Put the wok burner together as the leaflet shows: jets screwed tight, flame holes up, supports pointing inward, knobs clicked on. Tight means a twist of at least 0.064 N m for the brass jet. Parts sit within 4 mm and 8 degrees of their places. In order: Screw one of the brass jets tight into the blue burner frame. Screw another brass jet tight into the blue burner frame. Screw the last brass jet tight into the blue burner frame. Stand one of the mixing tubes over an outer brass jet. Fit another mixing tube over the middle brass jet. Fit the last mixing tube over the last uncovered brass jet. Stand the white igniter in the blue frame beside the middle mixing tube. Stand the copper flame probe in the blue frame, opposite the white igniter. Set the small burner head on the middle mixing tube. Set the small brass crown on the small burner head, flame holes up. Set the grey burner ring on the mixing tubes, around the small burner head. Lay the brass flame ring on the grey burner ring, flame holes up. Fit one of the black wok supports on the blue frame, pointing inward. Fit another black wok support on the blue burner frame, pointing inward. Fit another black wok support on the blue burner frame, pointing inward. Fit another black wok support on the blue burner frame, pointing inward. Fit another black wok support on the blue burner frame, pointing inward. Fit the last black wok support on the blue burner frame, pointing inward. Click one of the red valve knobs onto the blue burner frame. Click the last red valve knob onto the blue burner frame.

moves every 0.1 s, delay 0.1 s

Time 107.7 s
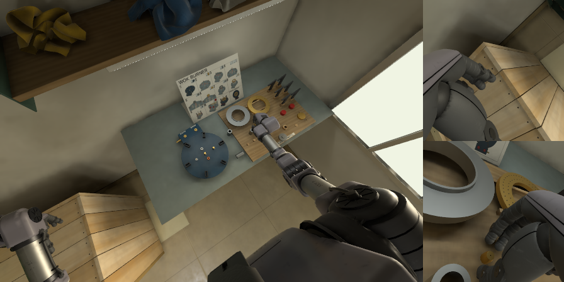C568 R573729371500600500498500600028t515525624i522569625m505568625r489540566l473538559e581644274 L355663222510581443555448435096t515512623i526395624m505394625r484394622l460398603e412631174

Rt500505500i499494500m500495500
Rt500505500i499494500m500495500
Rt500505500i499495500m500495500
Rt500505500i499494500m500495500
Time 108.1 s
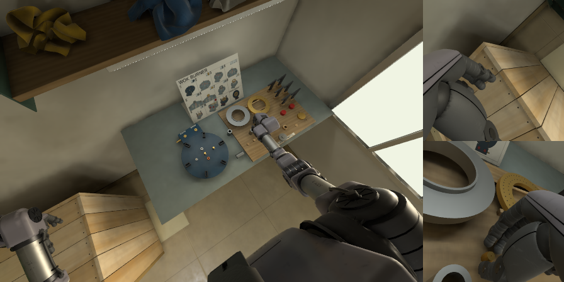C568 R573729371500600500498500600015t515532625i522562626m505561625r489540566l473538559e580644274 L355663222510581443555448435096t515512623i526395624m505394625r484394622l460398603e412631174

Rt500505500i499494500m500495500
Rt500505500i499494500m500495500
Rt500501500i500498500m500495500
Rt501506498i500496498m500498499
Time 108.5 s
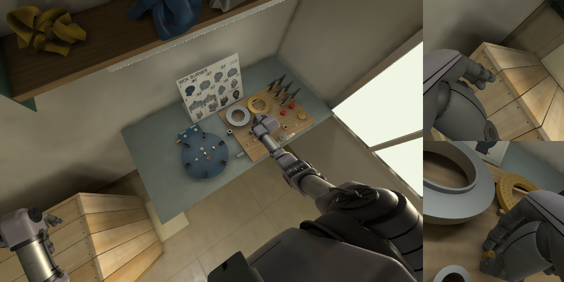C568 R573729371500600500498500600007t515535625i521557626m505556626r489540566l473538559e580644274 L355663222510581443555448435096t515512623i526395624m505394625r484394622l460398603e412631174

Rt501512496i500494497m500497497r500500498l500500499
Rt502517494i499492497m500495497r500500497l500500497
Ri499492497m500494497
Ri499491497r500500497
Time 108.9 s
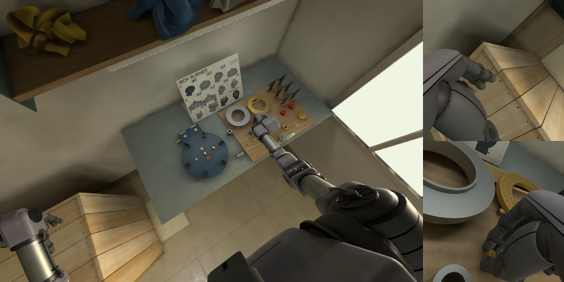C568 R573729371500600500498500600005t515536624i521557625m505556625r489540564l473538558e580644274 L355663222510581443555448435096t515512623i526395624m505394625r484394622l460398603e412631174

Rr500500497l500500498
Rl500500498
Rr500500497l500500498
R500495500l500501498
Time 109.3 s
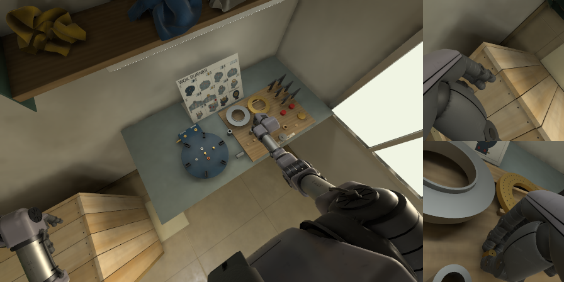C568 R573729371500600500498500600005t515537624i521557626m505556625r489540560l473538555e580644274 L355663222510581443555448435096t515512623i526395624m505394625r484394622l460398603e412631174

R500489500r500501497l500501498
R501478500500498500500
R500467499500496500500
R495466495500486500500r500501499l500501499
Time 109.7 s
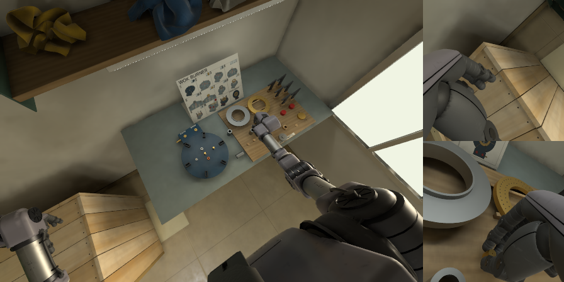C568 R573724371500600500497500600005t515537624i521557626m505556625r488541557l473538553e584644272 L355663222510581443555448435096t515512623i526395624m505394625r484394622l460398603e412631174

R490476489499472500500
R487487486499463500500
R487494486500461500500t502514495r500501499l500501499
R486497486500460501500
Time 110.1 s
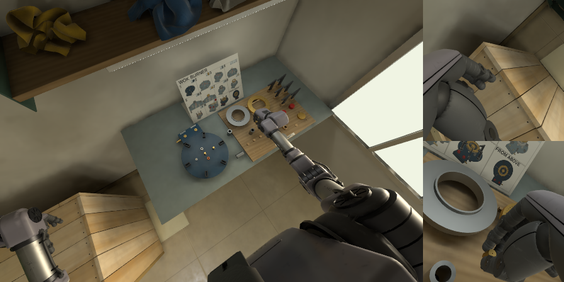C568 R570714367501600500464500593005t515537624i521557626m505556625r488542556l472539552e595641269 L355663222510581443555448435096t515512623i526395624m505394625r484394622l460398603e412631174

R486498486499460501500
R486498487499460501500
R486498487499460501500
R486498487500460501500
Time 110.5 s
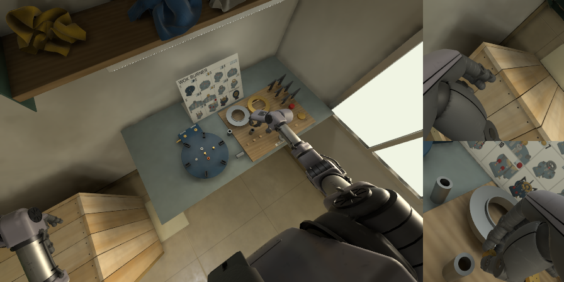C568 R564713361501600500420501559004t515537624i521557626m505556625r488543555l472540551e600637273 L355663222510581443555448435096t515512623i526395624m505394625r484394622l460398603e412631174

R486497487500461501500
R485498486499460501500
R485498486499460500500
R485498486499460500500
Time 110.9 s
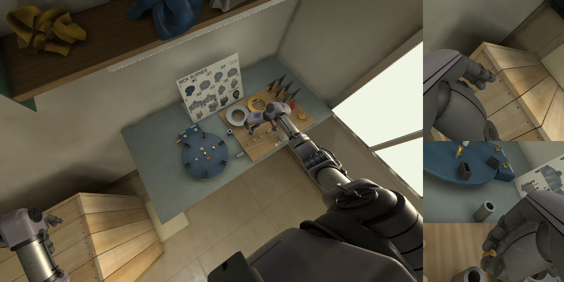C568 R558712354500600501400500500005t515537624i521557626m505556625r488543555l472540551e592636284 L355663222510581443555448435096t515512623i526395624m505394625r484394622l460398603e412631174

R486498486499460500500
R486498486499461500500
R485498486499461500500
R485498487499462499500
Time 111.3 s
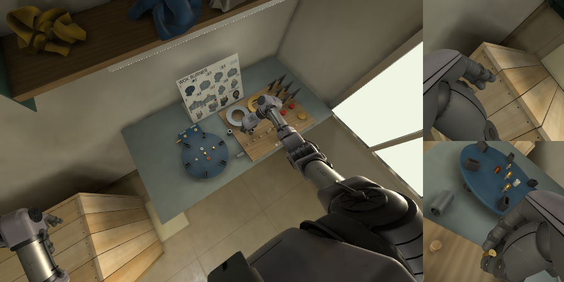C568 R553711349500600501412500452005t515537624i521557626m505556625r488543555l472540551e582636289 L355663222510581443555448435096t515512623i526395624m505394625r484394622l460398603e412631174

R487498488499467499500
R489499490499472499500
R492499492499478500500
R495499495500486500500
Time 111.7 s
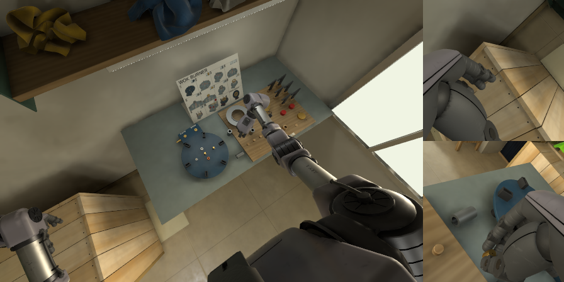C568 R548710344500600500445500417004t515537624i521557626m505556625r488543555l472540551e568636293 L355663222510581443555448435096t515512623i526395624m505394625r484394622l460398603e412631174

R498500497
hold
R499500500499500499500
hold
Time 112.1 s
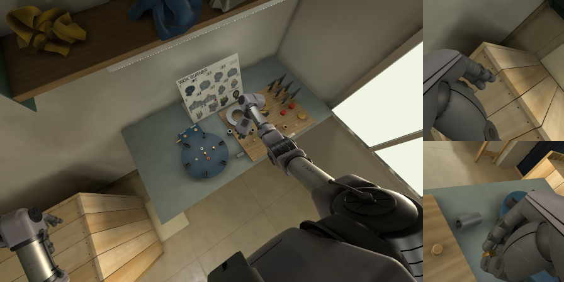C568 R546710343499600500456500410005t515537624i521557626m505556625r488543555l472540551e565636293 L355663222510581443555448435096t515512623i526395624m505394625r484394622l460398603e412631174

hold
hold
B500505503
B499516509
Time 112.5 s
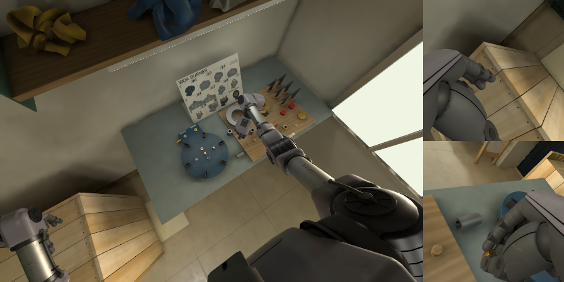C568 R546710343500600500456500410005t515537624i521557626m505556625r488543555l472540551e565635293 L355663222510581443555448435096t515512623i526395624m505394625r484394622l460398603e412631174

B497530517
B495544524
B494553530
B493560534
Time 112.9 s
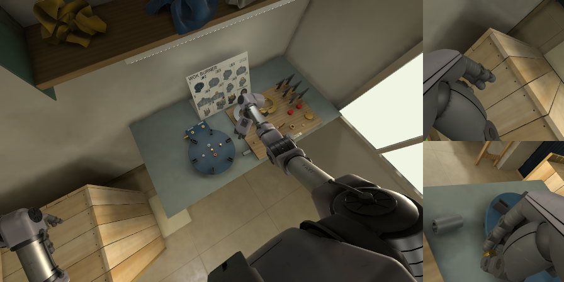C568 R538708341500600500458500409005t515537624i521557626m505556625r488543555l472540551e554634290 L350661216511581443557448437096t515512623i526395624m505394625r484394622l460398603e406630165

B493563535
B493561534
B494556532
B494548528
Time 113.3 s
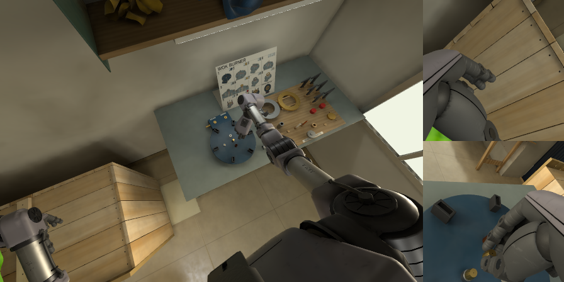C568 R540709341500600500456500410004t515537624i521557626m505556625r488543555l472540551e559635291 L350662218510582443556448436096t515512623i526395624m505394625r484394622l460398603e407630170

B496536520
R503499502 B498522512
hold
hold
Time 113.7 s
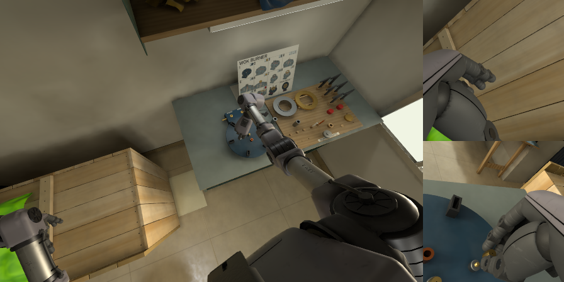C569 R543709337500600499455500411004t515537624i521557626m505556625r488543555l472540551e561634287 L351661217509581443555448435096t515512623i526395624m505394625r484394622l460398603e408630169

hold
R499500499500500501500
hold
hold
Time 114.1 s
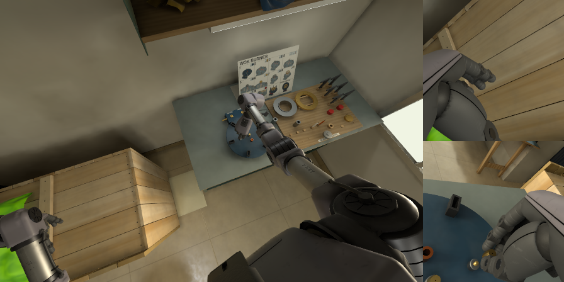C569 R548711340500600500455500411004t515537624i521557626m505556625r488543555l472540551e566637290 L356664221509581443555448435096t515512623i526395624m505394625r484394622l460398603e413633172

Rt501513496m500493497
hold
hold
R499509499
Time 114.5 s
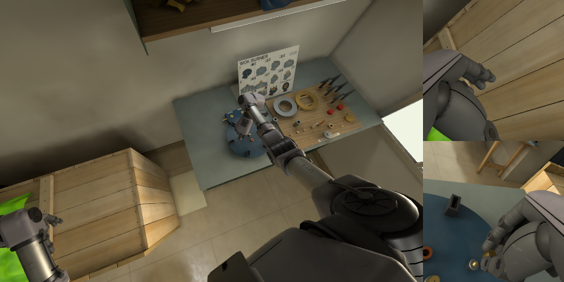C569 R548711340500600500455500411005t514536624i521556626m505556625r488543555l472540551e566637290 L356664221509581443555448435096t515512623i526395624m505394625r484394622l460398603e413633172

R498517499
R498517499
R499512500
R499507500
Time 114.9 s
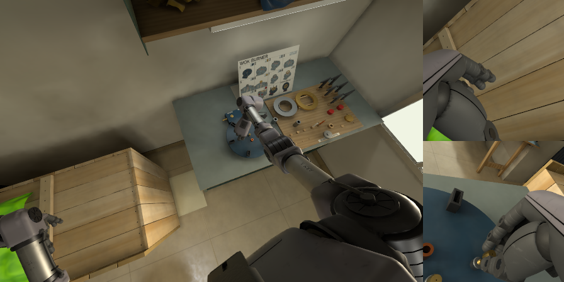C569 R548716340499600499455499411005t514536624i521556626m505555625r488543555l472540551e563635292 L356664221509581443555448435096t515512623i526395624m505394625r484394622l460398603e413633172

R499502500
Rt503514495
hold
hold
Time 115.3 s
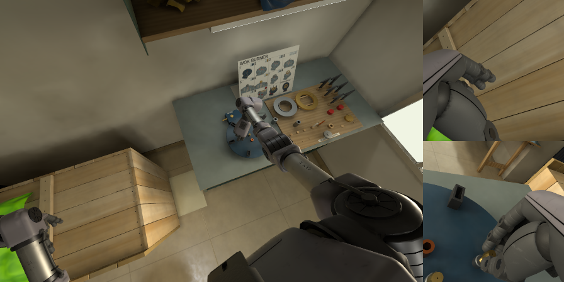C569 R547718340500600500455500411005t514536624i521556626m505555625r488543555l472540551e562634293 L357664221509581443555448435096t515512623i526395624m505394625r484394622l460398603e413633172

hold
R500501501
R500503501
R500504500
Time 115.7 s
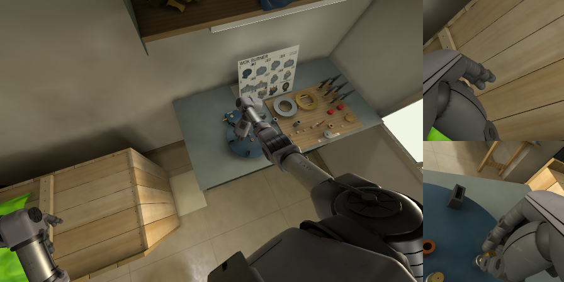C569 R548718340500600500455500411005t515536624i521556626m505555625r488543555l472540551e562634293 L357664221509581443555448435096t515512623i526395624m505394625r484394622l460398603e413633172

R500505499
R500505500
R500503501
hold
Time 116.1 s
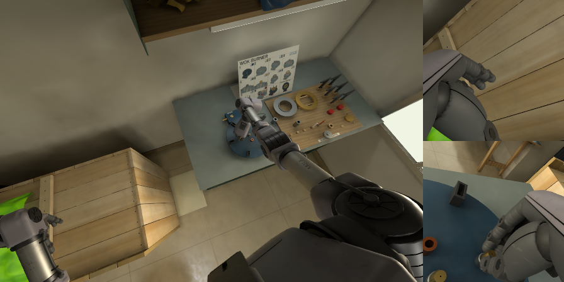C569 R548720340500600500455500411004t515536624i521556626m505555625r488543555l472540551e560632295 L357664221509581443555448435096t515512623i526395624m505394625r484394622l460398603e413633172

hold
R500501500500503500500
R500501500501520500500
R500501499501540500500
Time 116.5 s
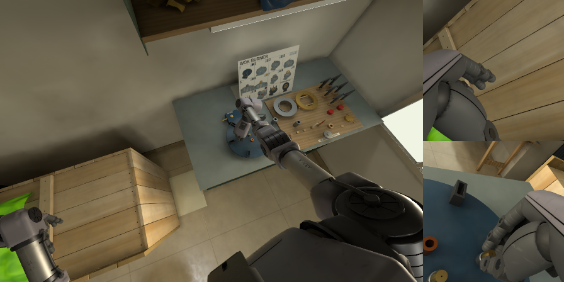C569 R548720340500600500451500413004t515536624i521557626m505555625r488543555l472540551e560632296 L356664221509581443555448435096t515512623i526395624m505394625r484394622l460398603e413633172

R500501499500549500500
R500501499499551501500t500514495m500495497
R500501499500552501500
R500501499500551501500
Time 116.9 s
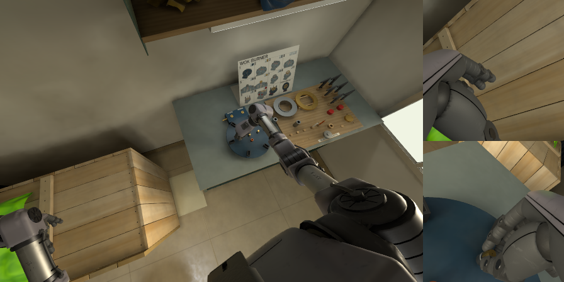C569 R548721340501600500404501474004t514536624i521556626m505555625r488543555l472540551e584642277 L357664221509582443555448435096t515512623i526395624m505394625r484394622l460398603e413633172

R500501499500551501500
R500501499501552500500
R500501499501553500500
R500501499501551501500t503514496
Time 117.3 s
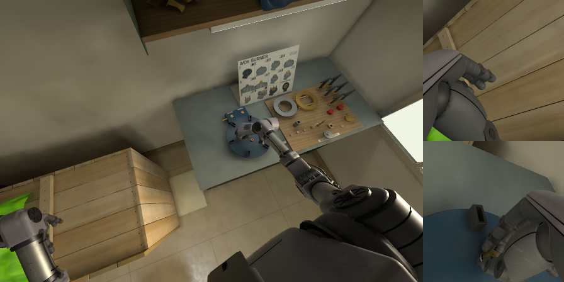C569 R547721340501600499407501537005t513536624i521556626m505556625r488543555l472540551e593645263 L356664221509582443555448435096t515512623i526395624m505394625r484394622l460398603e413633172

R500501500501551500500
R499502500501552500500
R499502500501551500500
R499501499500552499500
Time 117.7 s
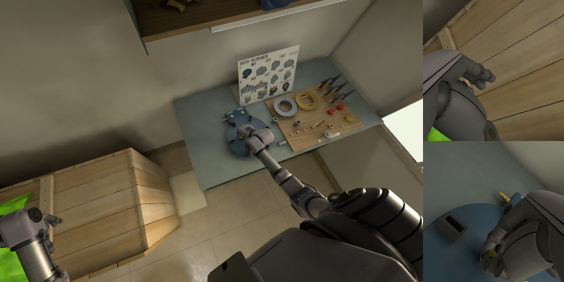C569 R547721340499600499456500590005t514536624i521556626m505555624r488543555l472540551e587650247 L357664221509581443555448435096t515512623i526395624m505394625r484394622l460398603e413633172

R499502499500552499500
R499502500501552499500
R499502500500552499500
R499502500500552499500
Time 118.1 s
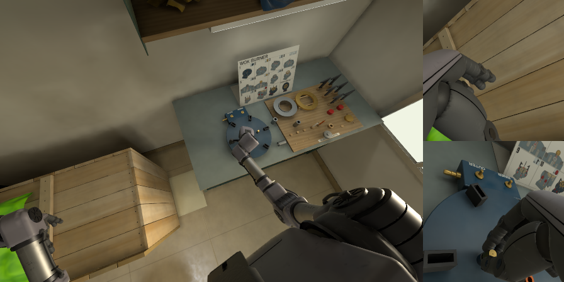C569 R547721340499600500528501596005t514536624i521556626m505556625r488543555l472540551e572653242 L356664221509581443555448435096t515512623i526395624m505394625r484394622l460398603e413633172

R500502500500553499500
R500501500500551499500
R500501500499552499500
R500501500499552499500
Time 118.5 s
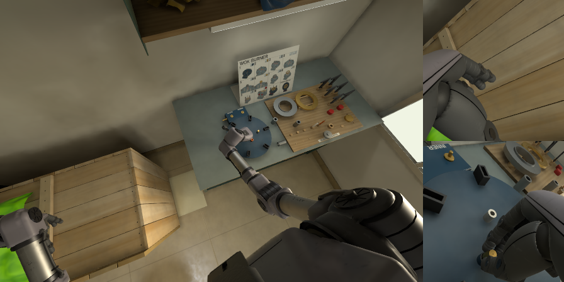C569 R547721340499600501586501551005t514536625i521556626m505556625r488543555l472540551e557652251 L356664221509581443555448435096t515512623i526395624m505394625r484394622l460398603e413633172

R500501500499552500500t504514495
R500501500499551500500
R500501500499551500500
R500501500499552499500
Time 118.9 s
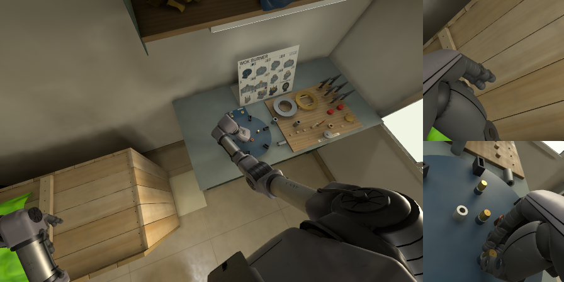C569 R547721340499600501598501480004t515536624i521556626m505556624r488543555l472540551e547646270 L357664221509581443555448435096t515512623i526395624m505394625r484394622l460398603e413633172

R500500500499550500500
R500500499499537500500
hold
R500500499499505500500
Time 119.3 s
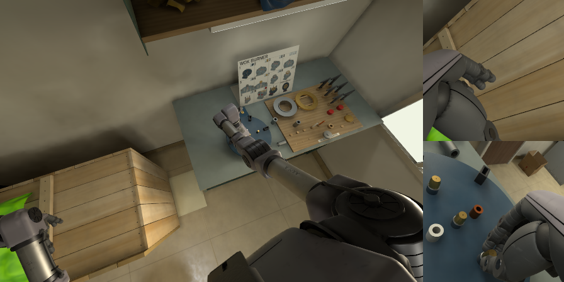C569 R547721340500600501570500428004t515536624i521556626m505555624r488543555l472540551e543635288 L357664221509581443555448435096t515512623i526395624m505394625r484394622l460398603e413633172

hold
Rt502513496m500496498
Rt501506498i500496498m500498499
Rt500499500i500501500m500501500
hold
Ri500501500m500501500
Rt500499500i500501500m500501500
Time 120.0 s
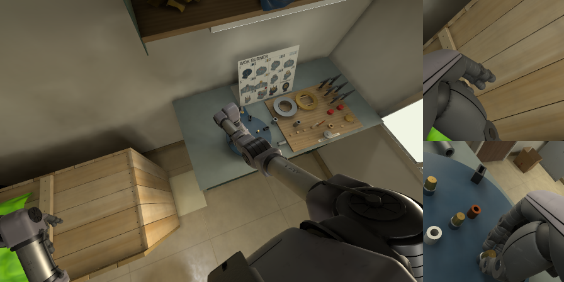C569 R547721340500600500568500427008t515534625i521558626m505557625r488543555l472540551e542634289 L356664221509581443555448435096t515512623i526395624m505394625r484394622l460398603e413633172

Rt500498500i500502500m500502500
Rt500495500i501506500m500507500r500499502l500499501
Rt500495500i501507500r500499505l500499504
Rt500497500i500505500m500505501r500499505l501498505
Ri500501500r500499506l501498506
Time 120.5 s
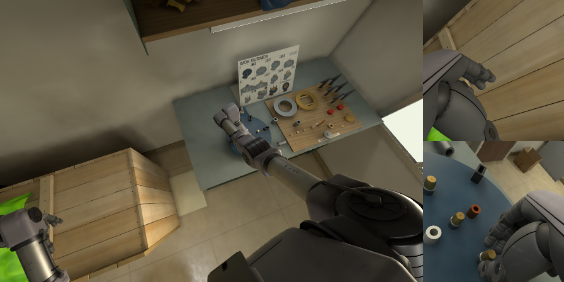C569 R547721340500600500568500427019t515529625i522564626m505563625r488541559l473539553e542634289 L356664221509581443555448435096t515512623i526395624m505394625r484394622l460398603e413633172

Rr500499505l500499504
R500500500500499500500r500499504l500500503
R499500501500484500500r500499503
R499501501500463500500
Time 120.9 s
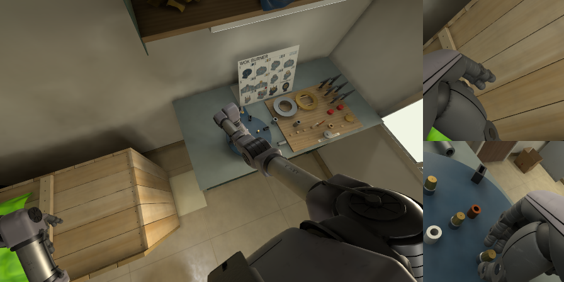C569 R547721340500600500571500429020t515529625i522564626m505564625r489540565l473538559e542634289 L357664221509581443555448435096t515512623i526395624m505394625r484394622l460398603e413633172

R499501499500451500500r500500501
R500501499501446500500
R500500500501446500500
R500500500501445500500
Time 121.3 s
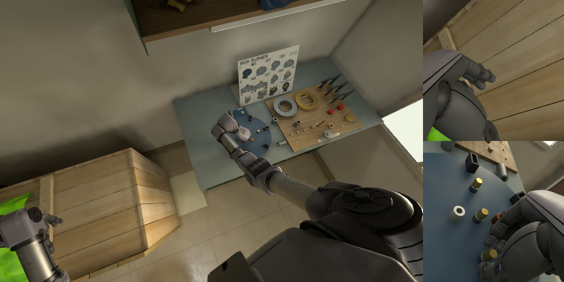C569 R547721341499600500600501491020t515529625i522564626m505564625r489540566l473538559e545644273 L356664221509581443555448435096t515512623i526395624m505394625r484394622l460398603e413633172

R500500500501446500500
R500500500501447500500
R500500499501445500500
R500499500502446500500
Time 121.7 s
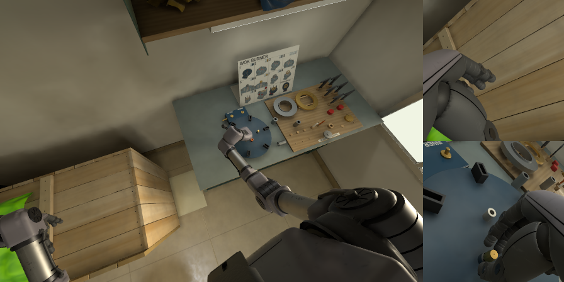C569 R547721340500600499577501564020t515529625i522564626m505564625r489540566l473538559e556652253 L356664221509581443555448435096t515512623i526395624m505394625r484394622l460398603e413633172

R500499500502446501500
R500500500501446501500
R500500500501447501500
R500499500501448501500
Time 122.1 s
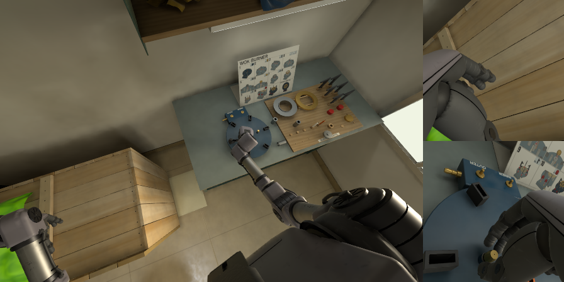C569 R547721340500600499502501600020t515529625i522564626m505564625r489540566l473538559e574653242 L356664221509581443555448435096t515512623i526395624m505394625r484394622l460398603e413633172

R501498500501448501500
R501499500500447501500
R500499501500448501500
R500498501500448501500
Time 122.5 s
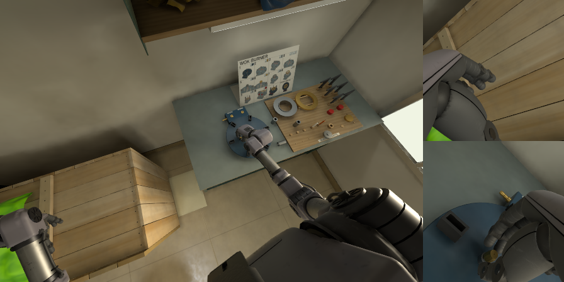C569 R547721340501600500440501580020t515529625i522564626m505564625r489540566l473538559e586651247 L357664221509581443555448435096t515512623i526395624m505394625r484394622l460398603e413633172

R500498501500446501500
R500499500499444501500
R500499501499445501500
R500498501499445501500
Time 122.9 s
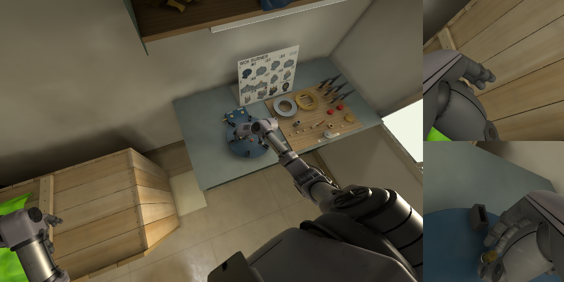C569 R547721340501600501401501516020t515529625i522564626m505564625r489540566l473538559e592646263 L357664221509581443555448435096t515512623i526395624m505394625r484394622l460398603e413633172

R500498501499446501500t500504500i500496500m500496500
R500499500499447500500t500506500i499494500m500495500
R500499500499446500500i499494500m500495500
R499498500499446499500t500505500i499494500m500494500
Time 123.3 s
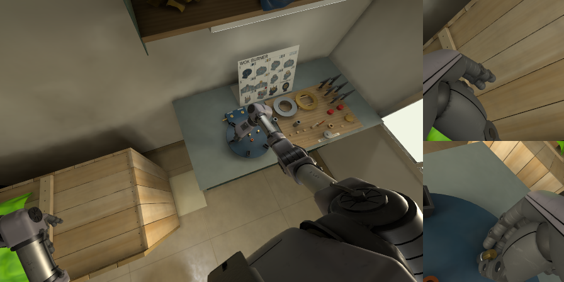C569 R547721340500600502419501442012t515533625i522560626m505560626r489540566l473538559e577641282 L357664221509581443555448435096t515512623i526395624m505394625r484394622l460398603e413633172

R499497500498457499500t500500499i499494500m500494500
R499498499498478499500i500498500m500494500
R500498499t500503500i500497499
R501499499500499499500t500509498i500494498m500498498r500500499
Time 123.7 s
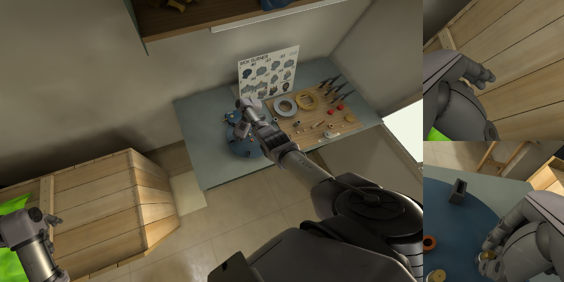C569 R547721340499600500455500411008t515532624i521557626m505554626r489540566l473538559e560632295 L356664221509581443555448435096t515512623i526395624m505394625r484394622l460398603e413633172

Rt501515496i499493497m500497497r500500497l500500497
hold
Rt502514496i499493498m500496498r500500497
Rt503515495i499492497r500500497l500500498
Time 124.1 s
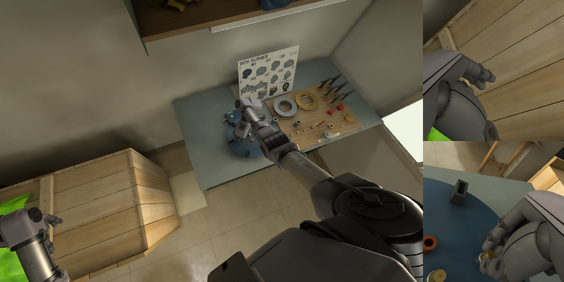C569 R547721340500600500455500411006t514534625i521556626m505554625r489540563l473538556e560633295 L356664221509581443555448435096t515512623i526395624m505394625r484394622l460398603e413633172

Rt503517495i499491497m500495498l500500498
R500500499500512500500r500500497l500500498
R500500499500532500500i499491497l500501498
R500500499500548500500i499490496m500497498r500501497l500501498
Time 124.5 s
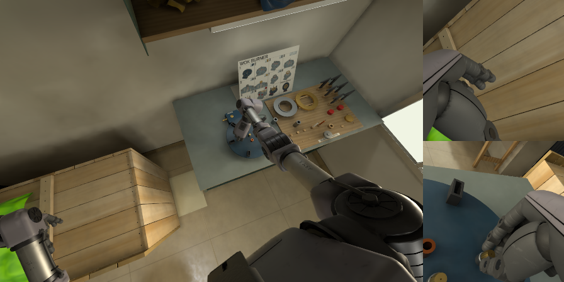C569 R547721340500600500445501417005t515535625i521556626m505552624r489540560l473538554e561634294 L356664221509582443555448435096t515512623i526395624m505394625r484394622l460398603e413633172

R500500499500553501500
R500500499500554501500r500501498l500501498
R500500499500555501500
R499500499500556502500
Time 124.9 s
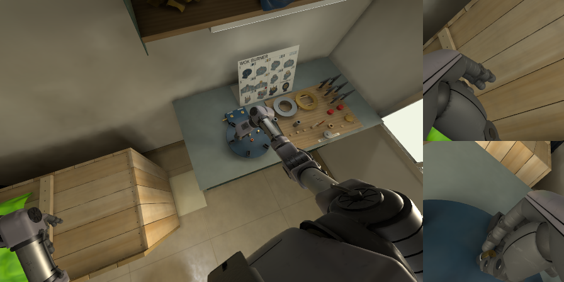C569 R547721340501600500403501476004t514535625i521556626m505554625r488541557l472539552e582642278 L356664221509582443555448435096t515512623i526395624m505394625r484394622l460398603e413633172

R499500499500555502500r500501499l500501499
R499500499500554501500
R499500499501554501500
R499499500501554501500
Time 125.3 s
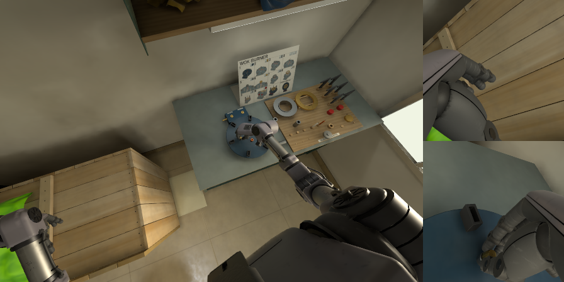C569 R547721340500600499420501560004t514536625i521556626m505554625r488542556l472540551e592648254 L356664221509582443555448435096t515512623i526395624m505394625r484394622l460398603e413633172

R499499500501553500500
R499500500501552500500
R499500500501553500500
R499500500501554499500
